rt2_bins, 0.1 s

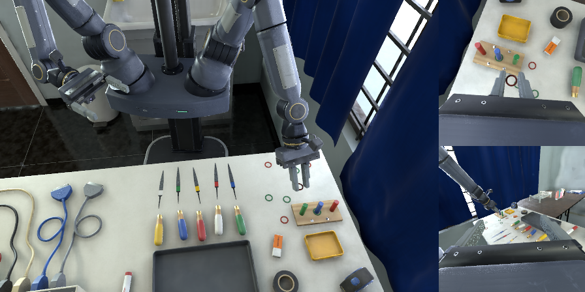R 388 -90 1080, 48 88 -7, 88 -48 -2, 110. L 506 441 886, 52 20 -83, 37 -93 0, 23. Camera 980 223 1616, -64 -2 -77, -4 100 0

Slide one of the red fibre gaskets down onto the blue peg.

0 128 128 128 128 128 128 0 135 136 128 128 128 128 206
